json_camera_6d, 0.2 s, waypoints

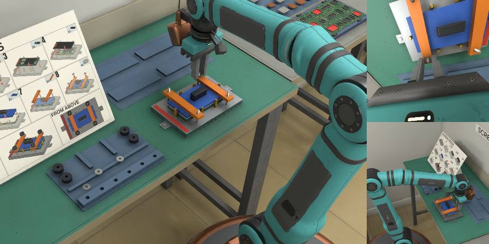R 43 -139 1514, -7 73 68, -72 44 -54, 20. Camera 984, 6 -73 -68
{"arm": {"position": [0.043, -0.139, 1.514], "rotation": [0.688, 0.530, -0.496, -0.722, 0.436, -0.537], "gripper": 0.020}}

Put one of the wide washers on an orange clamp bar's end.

{"arm": {"position": [0.043, -0.139, 1.513], "rotation": [0.682, 0.530, -0.504, -0.728, 0.431, -0.533], "gripper": 0.026}}
